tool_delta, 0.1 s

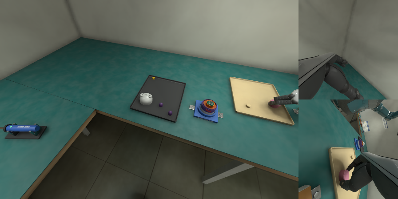R 535 383 321, -7 88 48, -99 -2 -11, 18, tips 15 24 124, 15 70 125, 6 44 73. L -112 -25 328, 52 56 64, 76 4 -65, 96, tips 15 12 123, 21 -106 124, 4 -106 125. Base. Camera 406, 0 75 66, 100 0 0

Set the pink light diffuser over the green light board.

R493504488500500500485t501508498i501493499m500500497
